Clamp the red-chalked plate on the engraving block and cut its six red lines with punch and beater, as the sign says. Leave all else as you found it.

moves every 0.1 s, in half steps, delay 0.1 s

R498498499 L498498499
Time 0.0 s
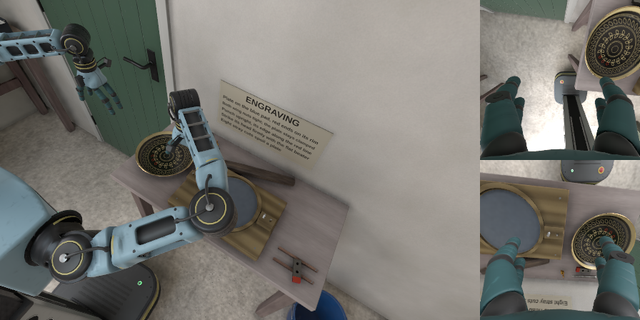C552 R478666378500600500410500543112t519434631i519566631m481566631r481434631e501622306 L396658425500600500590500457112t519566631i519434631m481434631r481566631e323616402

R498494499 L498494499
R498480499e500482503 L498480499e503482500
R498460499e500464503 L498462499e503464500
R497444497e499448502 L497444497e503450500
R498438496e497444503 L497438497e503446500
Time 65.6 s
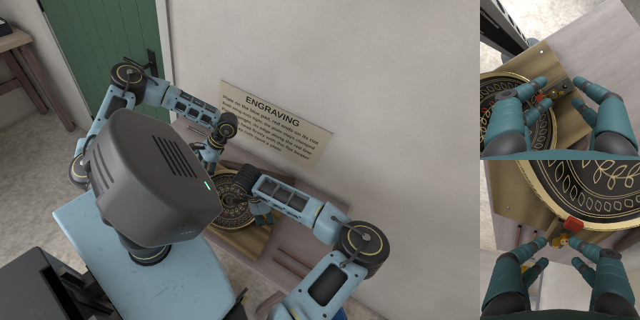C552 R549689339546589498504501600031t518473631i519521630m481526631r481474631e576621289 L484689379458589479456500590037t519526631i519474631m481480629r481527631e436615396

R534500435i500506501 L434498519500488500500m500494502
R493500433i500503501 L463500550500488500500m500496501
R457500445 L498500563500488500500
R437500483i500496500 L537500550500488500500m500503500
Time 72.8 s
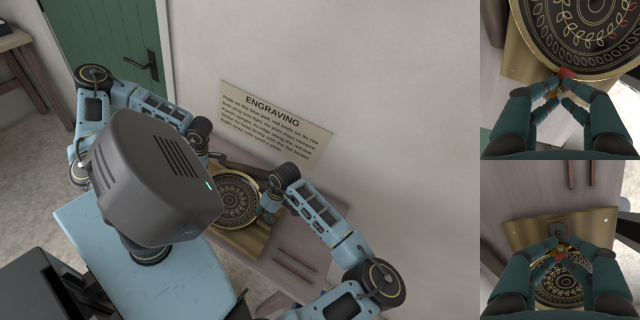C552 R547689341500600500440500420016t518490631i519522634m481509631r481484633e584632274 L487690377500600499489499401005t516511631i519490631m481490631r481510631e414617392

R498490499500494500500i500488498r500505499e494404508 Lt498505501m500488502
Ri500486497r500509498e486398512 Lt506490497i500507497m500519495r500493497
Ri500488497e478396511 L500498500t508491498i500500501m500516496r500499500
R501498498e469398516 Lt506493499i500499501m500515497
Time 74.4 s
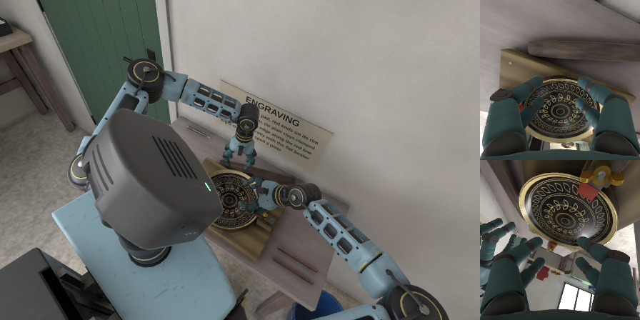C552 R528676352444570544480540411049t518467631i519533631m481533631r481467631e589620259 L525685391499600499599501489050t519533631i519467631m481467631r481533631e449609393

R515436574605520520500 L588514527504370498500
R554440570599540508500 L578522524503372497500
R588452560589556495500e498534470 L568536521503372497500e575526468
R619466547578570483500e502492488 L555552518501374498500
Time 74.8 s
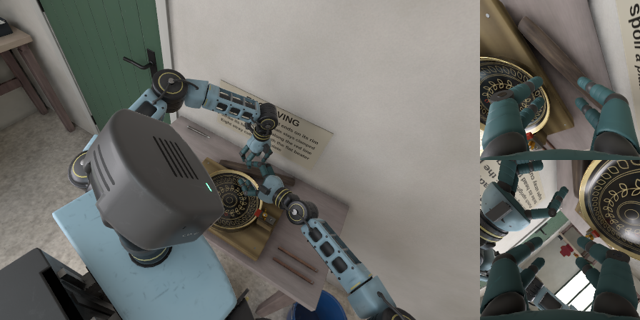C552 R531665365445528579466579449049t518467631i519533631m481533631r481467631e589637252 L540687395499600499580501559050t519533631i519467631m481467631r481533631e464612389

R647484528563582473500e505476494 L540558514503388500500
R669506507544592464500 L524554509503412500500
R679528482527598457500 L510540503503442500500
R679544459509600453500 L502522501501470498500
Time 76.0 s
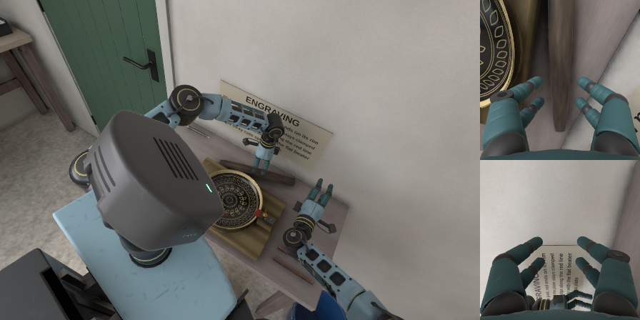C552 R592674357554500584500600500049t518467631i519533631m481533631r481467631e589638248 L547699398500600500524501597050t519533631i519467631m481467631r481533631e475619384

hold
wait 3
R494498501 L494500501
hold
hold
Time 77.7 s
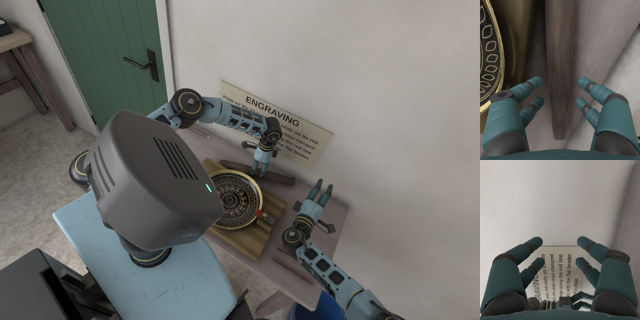C552 R592674357555500584500600500049t518467631i519533631m481533631r481467631e589638249 L546705398500600499524501597050t519533631i519467631m481467631r481533631e476622384

L496538499
L498532499
L498520499
hold
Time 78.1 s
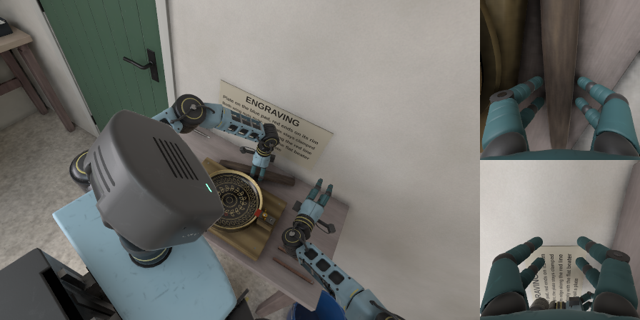C552 R592674357555500584500600500049t518467631i519533631m481533631r481467631e589638249 L546712398500600500523500597050t519533631i519467631m481467631r481533631e477626383

hold
Lt500495500i500505500m500505500r500495500
hold
Lt500495500m500505500r500495500
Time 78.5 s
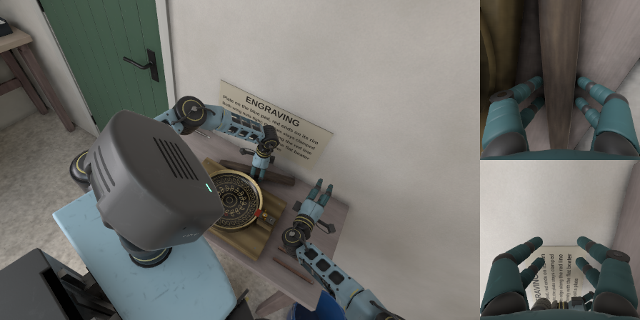C552 R592674357555500584500600500049t518467631i519533631m481533631r481467631e589638249 L546713398500600500523500597048t519532631i519468631m481467631r481532631e477627383

Lt500495500i500505500m500506500r500495500
Lt500495500i500505500m500506500r500495500
Lt500495500i500505500m500506499r500494499
Lt500501500i500499500m500506500r500494500
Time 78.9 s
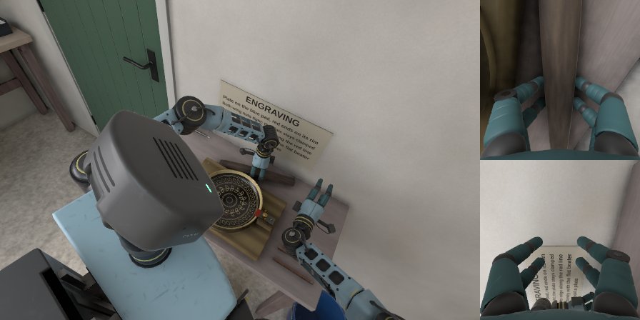C552 R592674357555500584500600500049t518467631i519533631m481533631r481467631e589638249 L546713398500600500523500597037t519526631i519473631m481473632r481526631e477627383

Lt500499500i500502500m500503500r500498500
Lt500496499i500507498m500508498r500494498
Lt500492498i500513497m500513496r500488496
Lt500491497i500514496m500515495r500486495
Lr500486496
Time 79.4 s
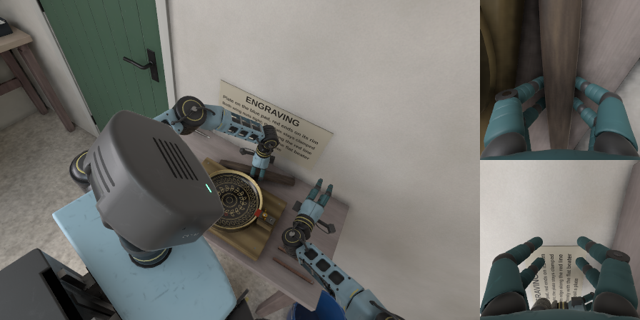C552 R592674357555500584500600500049t518467631i519533631m481533631r481467631e589638249 L546713398500600500523500597034t519525631i519475631m481475631r481524631e477627383

Lt500492498
hold
hold
R483498496 L497484497
R459500493 L496466499
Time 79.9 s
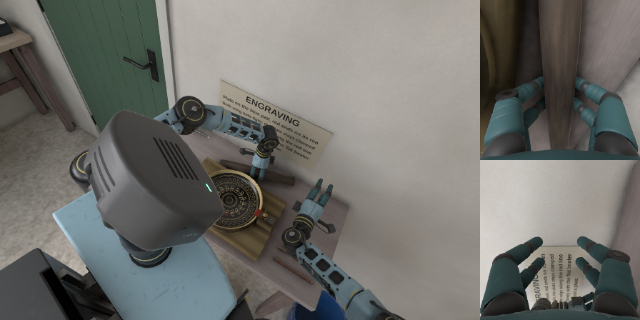C552 R592674357555500584500600500049t518467631i519533631m481533631r481467631e589638249 L546713398500600500523500597033t519524630i519475631m481476631r481524631e477627383

R419502492 L494444498500502500500
R383504496 L491424495500506500500
R353508513e479540586 L483406489500518500500
R340512536 L474392484500532500500
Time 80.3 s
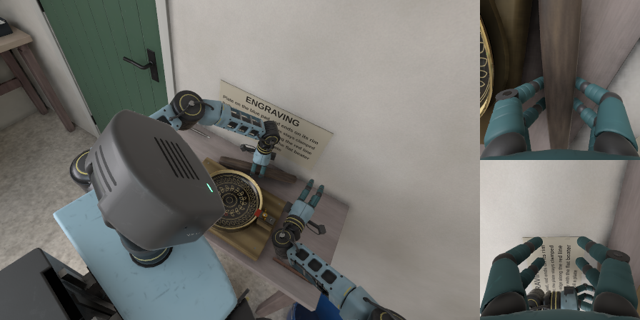C552 R582675356555500584500600500049t518467631i519533631m481533631r481467631e588641252 L546706398500600500524500597033t519524630i519475631m481476631r481524631e475623384

R346518561 L467384481500542500500
R364520573 L465384480499546502500
R395518564 L468402482499538502500
R427512546 L477428484499530502500
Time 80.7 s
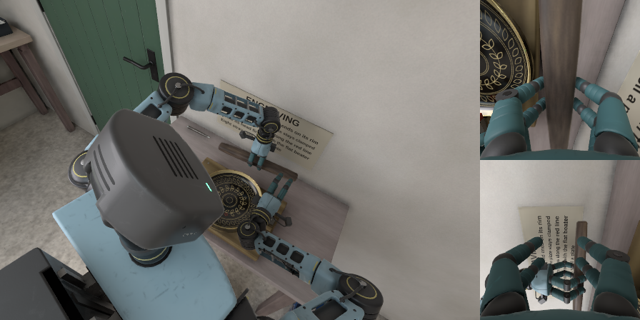C552 R557677364555500584500600500049t518467631i519533631m481533631r481467631e581650272 L541688396501600500543499590033t519524630i519475631m481476631r481524631e467612387

R460508524 L486458489
R483502512
hold
hold
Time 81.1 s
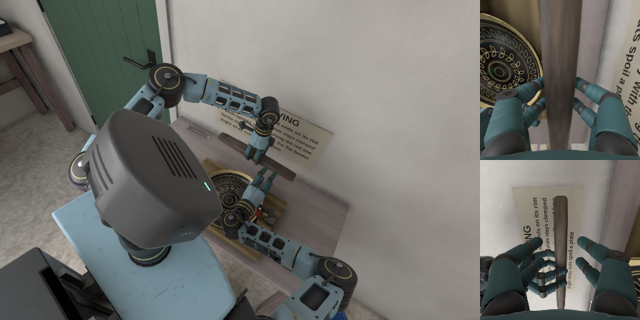C552 R547679370555500584500600500049t518467631i519533631m481533631r481467631e574654280 L538679394500600500554500584033t519524630i519475631m481476631r481524631e464607388

hold
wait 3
R501500496 L500496497
hold
hold
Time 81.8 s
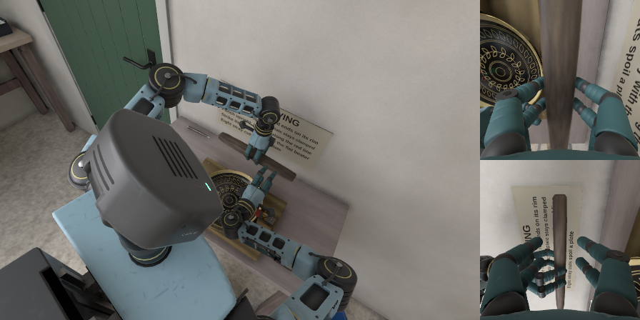C552 R547679370555500584500600500049t518467631i519533631m481533631r481467631e574654280 L538679394500600500555500584033t519524630i519475631m481476631r481524631e464607388

hold
R507498508
R515498520e501490508
R522498530e498488512 Le503496497
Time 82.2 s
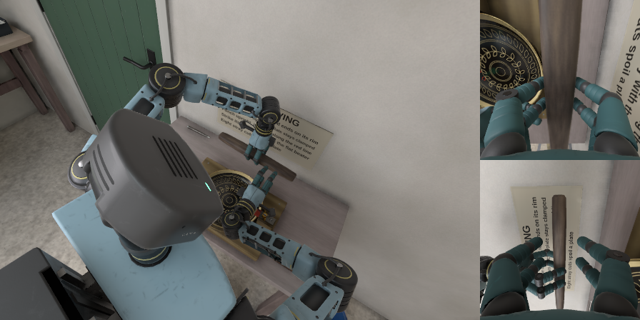C552 R548679371555500584500600500049t518467631i519533631m481533631r481467631e574654280 L539679394500600500555500584033t519524630i519475631m481476631r481524631e464607388

R524500534
R525498536500500503500
R525498533
R522498530
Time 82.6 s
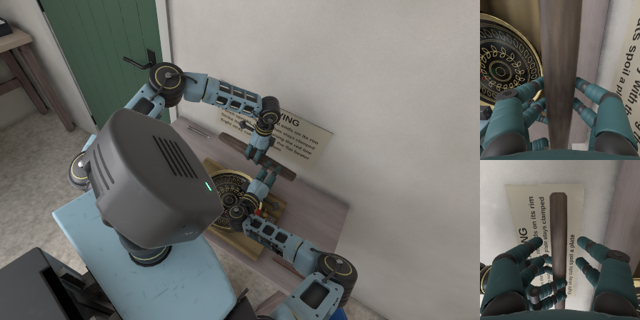C552 R552679377555500584499600500049t518467631i519533631m481533631r481467631e574653282 L539679394500600500555500584033t519524630i519475631m481476631r481524631e464607388

R518498525500500500500
R512498517
hold
hold
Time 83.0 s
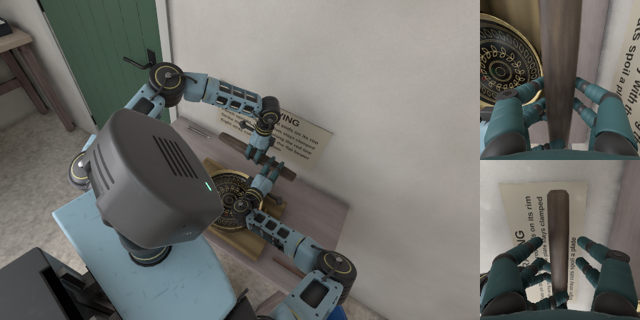C552 R555679382555500584499600500049t518467631i519533631m481533631r481467631e573652283 L539679394500600500555500584033t519524630i519475631m481476631r481524631e464606388

R500500497t500505500i500495500m500495500r500505500
hold
Rt500505500i500495500m500495500r500505500
Rt500506500i500495500m500495500r500506500
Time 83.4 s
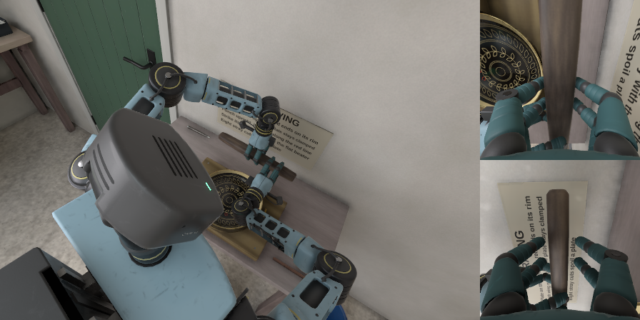C552 R555679382555500584499600500042t518471631i519529631m481530631r481470631e573652283 L539679394500600500555500584033t519524630i519475631m481476631r481524631e464606388

Rt500506500i500495500m500495500r500506500
Rt500506500i500495500m500495500r500506500
Rt500506500i500495500m500495500r500506500
Rt500506500i500495500m500495500r500506500
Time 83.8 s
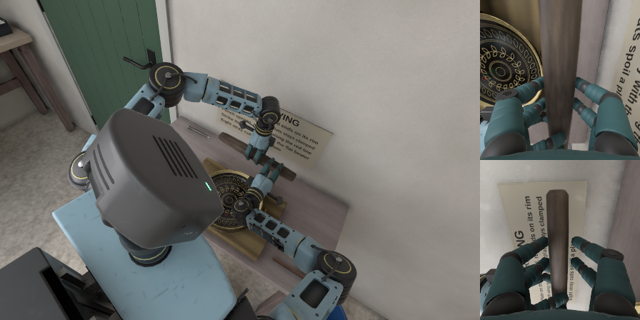C552 R555680382555500584499600500030t518478631i519524631m481524631r481477631e573652283 L539679394500600500555500584033t519524630i519475631m481476631r481524631e464606388

Rt500506500i500495500m500495500r500506500
Rt500506500i500495500m500495500r500506500
Rt500500499i500500501m500495500r500501500
Rt500513495i500481493m500481493r500519492
Rt500525487i500464480m500465480r500536479
Rt500533480i500454467m500455467r500546465
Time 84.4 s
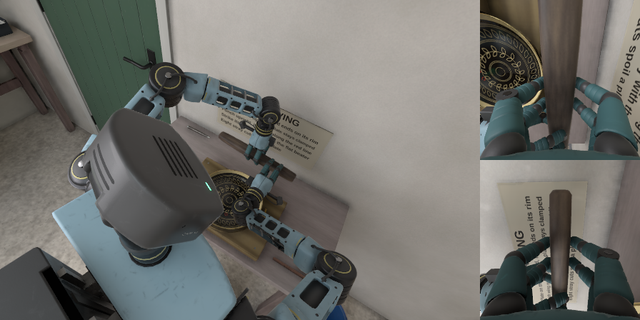C552 R555680382555500584499600500021t518483631i519520631m481519632r481482632e573652283 L539679394500600500555500584032t519524630i519476630m481476631r481524631e464607388

hold
hold
Rr500544467 L500498497t500494499i500509498m500510498r500489497
Lt500506503i500497503m500498503r500502502
